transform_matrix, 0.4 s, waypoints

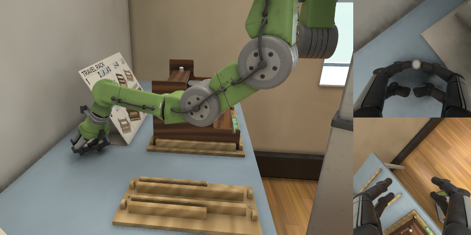R 313 -605 248, 16 -26 -95, -96 18 -21, 82, tips 18 -49 146, 18 49 147, -18 49 147, -18 -49 147. L 613 288 6, 46 11 -88, -8 -98 -17, 13, tips 18 22 137, 18 -7 141, -18 -11 109, -18 11 108. Base. Camera -117 735 458, 56 -74 -38, -79 -61 0
right matrix: -0.225 -0.962 0.157 0.313 -0.948 0.179 -0.264 -0.605 0.226 -0.209 -0.952 0.248; gripper: 0.082; thumb: 0.018 -0.049 0.146; index: 0.018 0.049 0.147; middle: -0.018 0.049 0.147; ring: -0.018 -0.049 0.147
left matrix: 0.884 -0.084 0.460 0.613 -0.152 -0.982 0.114 0.288 0.442 -0.170 -0.881 0.006; gripper: 0.013; thumb: 0.018 0.022 0.137; index: 0.018 -0.007 0.141; middle: -0.018 -0.011 0.109; ring: -0.018 0.011 0.108
base: 0.000 0.000 0.000

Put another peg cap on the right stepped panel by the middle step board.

right matrix: -0.225 -0.961 0.157 0.313 -0.948 0.179 -0.264 -0.605 0.226 -0.209 -0.952 0.248; thumb: 0.018 -0.050 0.146; middle: -0.018 0.048 0.147; ring: -0.018 -0.050 0.147
left matrix: 0.884 -0.084 0.459 0.613 -0.152 -0.982 0.114 0.288 0.442 -0.171 -0.881 0.044; gripper: 0.000; thumb: 0.018 0.018 0.135; index: 0.018 -0.001 0.138; middle: -0.018 -0.012 0.108; ring: -0.018 0.011 0.109
